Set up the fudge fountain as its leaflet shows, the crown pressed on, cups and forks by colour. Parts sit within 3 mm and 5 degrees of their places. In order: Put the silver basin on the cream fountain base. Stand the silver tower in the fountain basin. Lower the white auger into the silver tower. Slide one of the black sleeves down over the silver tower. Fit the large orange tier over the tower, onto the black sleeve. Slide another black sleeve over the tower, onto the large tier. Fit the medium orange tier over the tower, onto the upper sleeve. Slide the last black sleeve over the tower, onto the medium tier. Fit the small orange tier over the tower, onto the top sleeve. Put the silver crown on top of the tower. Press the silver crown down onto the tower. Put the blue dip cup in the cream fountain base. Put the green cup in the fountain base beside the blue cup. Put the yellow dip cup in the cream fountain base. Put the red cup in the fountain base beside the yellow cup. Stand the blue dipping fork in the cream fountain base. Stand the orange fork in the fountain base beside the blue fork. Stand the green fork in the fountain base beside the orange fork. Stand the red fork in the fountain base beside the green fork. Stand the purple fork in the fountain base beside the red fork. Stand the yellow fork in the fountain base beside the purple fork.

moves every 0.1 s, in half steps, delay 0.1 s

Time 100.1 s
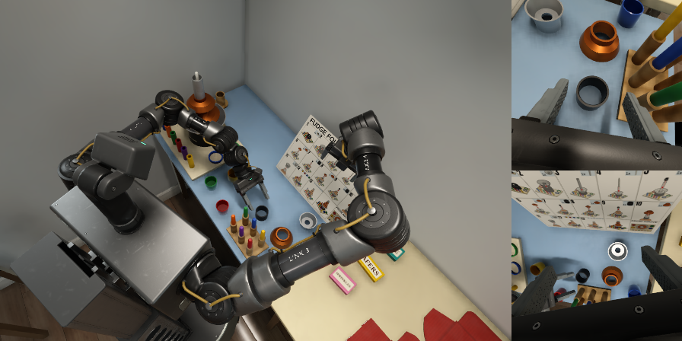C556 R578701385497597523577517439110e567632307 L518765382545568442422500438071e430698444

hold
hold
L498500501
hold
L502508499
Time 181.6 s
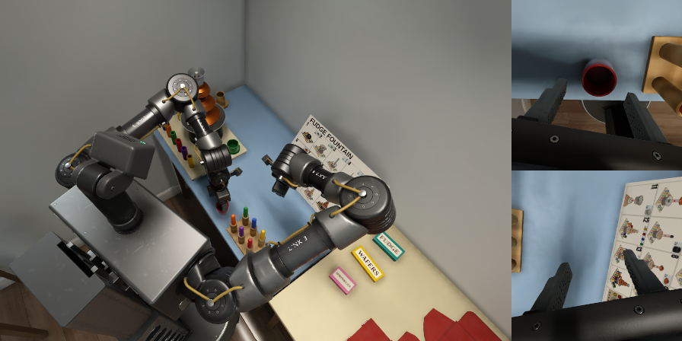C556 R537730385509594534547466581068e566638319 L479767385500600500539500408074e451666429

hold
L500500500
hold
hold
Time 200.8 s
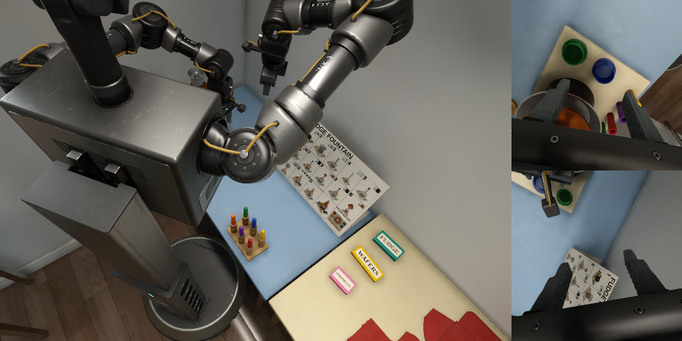C556 R516666439499594535521466592068e562574381 L475728444500600500443500418068e421629452

B433499508
B436499508
B438500507
B445500505
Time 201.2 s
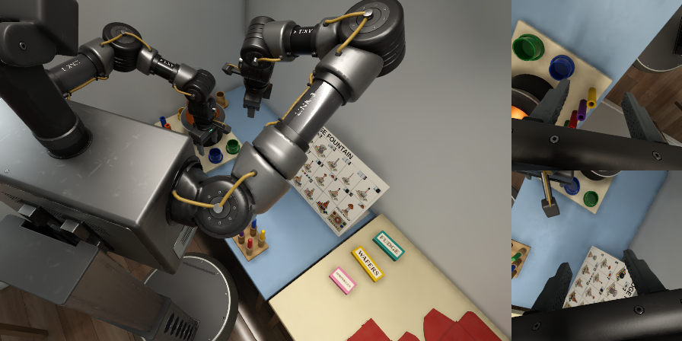C556 R504666413498593535519466592068e551574357 L462728417500600500445500416068e410629424

B452500507
B459500506
B469500504
B479500503
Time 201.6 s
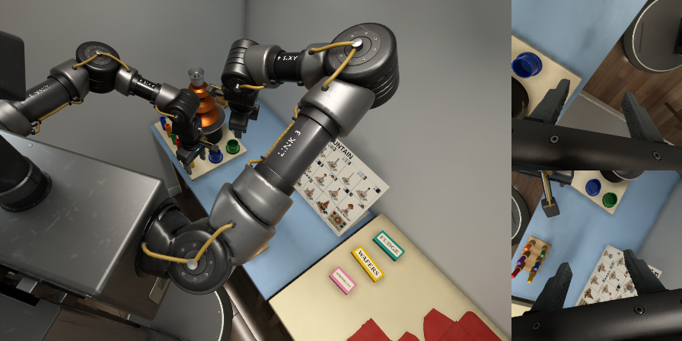C556 R496666395497593536518465592068e545574342 L455728399500600501446500416068e402629407

B489500502
B497500496
B500500486
B501500472
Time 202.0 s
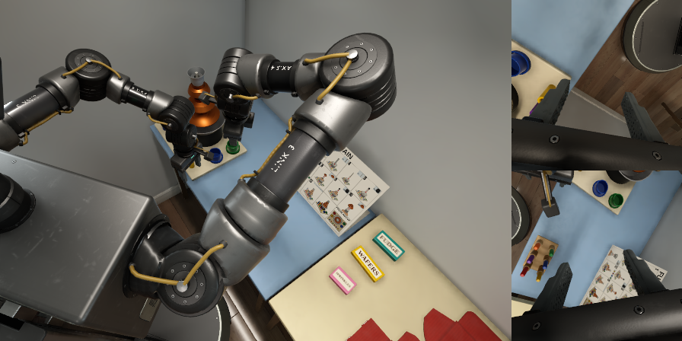C556 R495666391498593535518466592068e545574338 L453728395500600500446500416068e403629404

L503500498 B500500458
R504498492 B500500447
R504498492 L504498492 B500500437
B500500431
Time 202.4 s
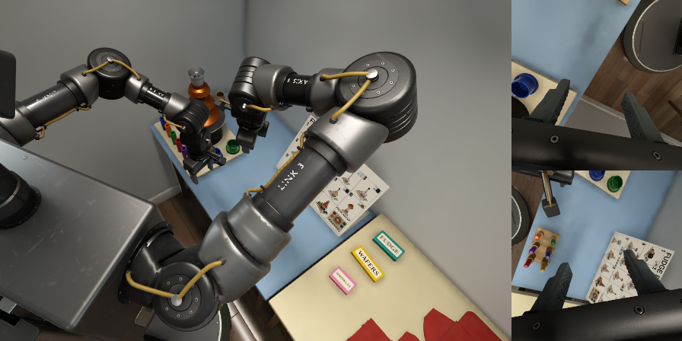C556 R509666380502594535530466589068e552574318 L469728389500600500435500424068e421629405

R502500499 L501500502500502500500 B500500427
L499500503 B500500425
B500500427
B500500430
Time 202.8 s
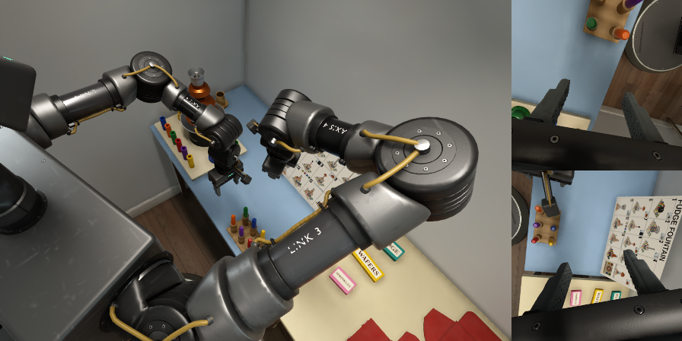C556 R529666357510594534549466580068e556574287 L491728375500600500420500441068e448629401

B500500435
B500500445
R498500504 B500500456
B500500468
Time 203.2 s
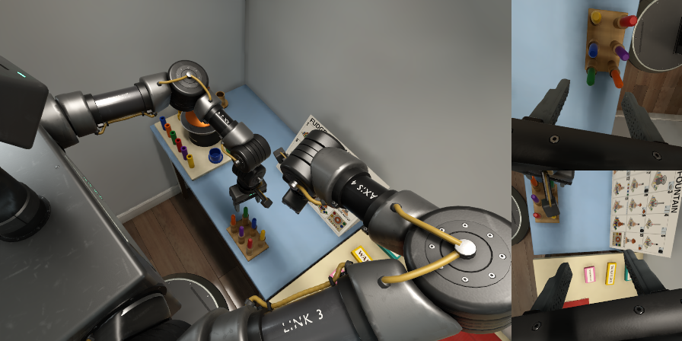C556 R541666335516593532563466570068e555574263 L507728360500600501410500456068e468629394

L496500505 B500500481
R496500505
L497500502500498500500
hold
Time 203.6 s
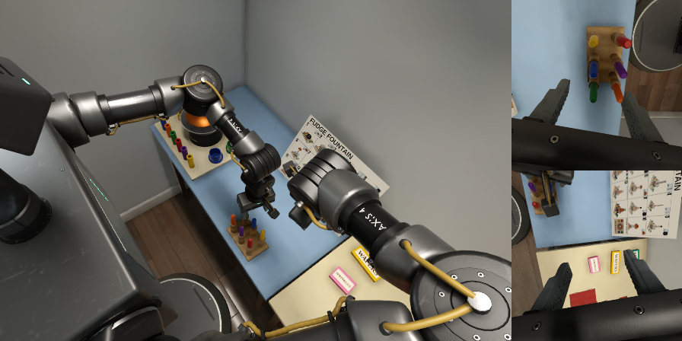C556 R543666330517593531566466567068e554574259 L510728356500600501408500461068e472629392

hold
hold
hold
L500488500499496498470
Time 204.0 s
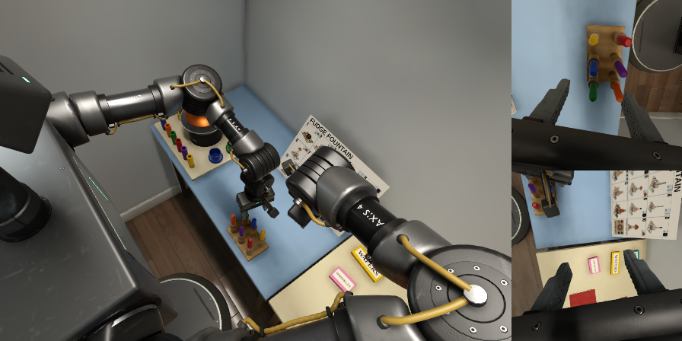C556 R543666330517594531566466567068e554574259 L510728356500600501408500460068e472629392

L498480501496494498500
L499484506495490496500
L500500507492488496500
L501532509490484492500
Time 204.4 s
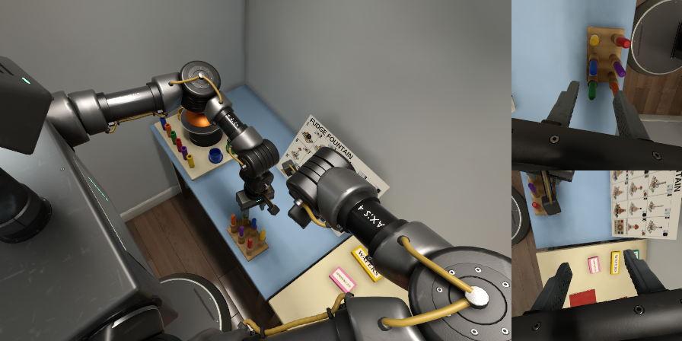C556 R543666330517594531566466567068e554574259 L510726356502600498411501455038e469629396

L503560508486478490500
L502572506485478493500
L502566503487480492500
L502548499491486494500
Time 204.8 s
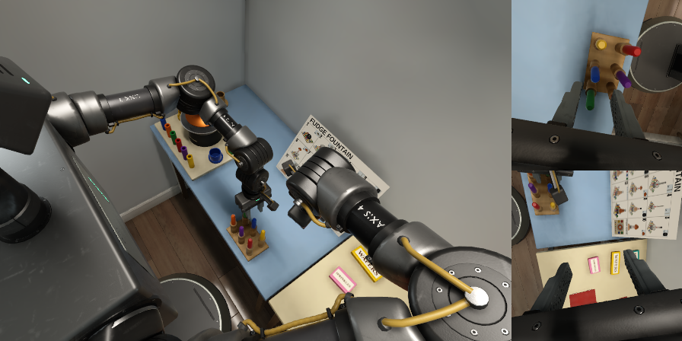C556 R543666330517594531566466567068e554574259 L510737358507599490418500443038e464640401

L499530498495490496500
hold
L500504500499498498500
hold
